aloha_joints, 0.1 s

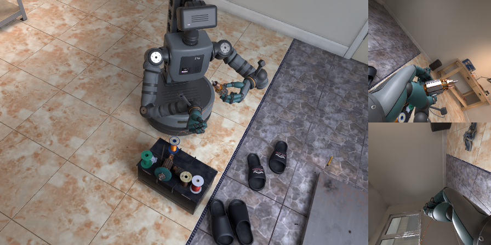R joints 40 18 -48 114 130 72 17, 543 -90 580, 72 27 64, 59 -71 -37, 0, tips 16 44 125, 25 49 125, 7 47 126, -10 43 56, -22 42 51. L joints 53 44 -19 116 97 -56 81, 421 34 630, -21 -98 -5, -97 21 10, 34, tips 13 -22 124, 23 -72 125, 5 -70 126, -10 -43 56, -22 -42 51. Torso joints 114. Camera 1254 -508 1595, -57 26 -78, 29 95 11
[0.929, 0.760, -0.336, 2.018, 1.696, -0.971, 1.410, 0.36, 0.013, -0.022, 0.124, 0.023, -0.072, 0.125, 0.005, -0.070, 0.126, -0.010, -0.043, 0.056, -0.022, -0.042, 0.051, 0.696, 0.319, -0.837, 1.997, 2.269, 1.249, 0.290, 0.00, 0.016, 0.044, 0.125, 0.025, 0.049, 0.125, 0.007, 0.047, 0.126, -0.010, 0.043, 0.056, -0.022, 0.042, 0.051, 0.114]

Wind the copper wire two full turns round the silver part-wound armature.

[0.935, 0.769, -0.368, 2.024, 1.562, -0.903, 1.580, 0.21, 0.018, -0.057, 0.112, 0.021, -0.054, 0.120, 0.006, -0.053, 0.119, -0.011, -0.043, 0.056, -0.021, -0.041, 0.052, 0.708, 0.270, -0.861, 1.955, 2.183, 1.377, 0.238, 0.00, 0.016, 0.057, 0.121, 0.022, 0.042, 0.122, 0.006, 0.042, 0.123, -0.010, 0.042, 0.056, -0.022, 0.041, 0.051, 0.115]
